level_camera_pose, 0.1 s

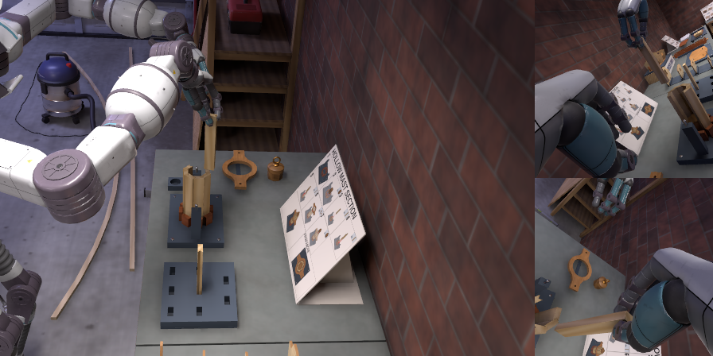R -86 867 1470, 39 92 -10, 23 1 97, 7, tips 21 43 153, 30 70 155, 6 71 154. L -148 971 1811, 27 87 -42, -47 50 73, 26, tips 21 -35 153, 30 -81 154, 5 -81 155. Base. Camera 1273, 5 59 81, 100 -8 0
R479717618539592490523501597007t500500500i500500500m500500500 L463743703527587458453550573026t500500500i500500500m500500500 B500500500

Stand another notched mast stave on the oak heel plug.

R475717632540592497507500600000t505524491i499484493m500493497 L463742703527587458453550573026i500499500
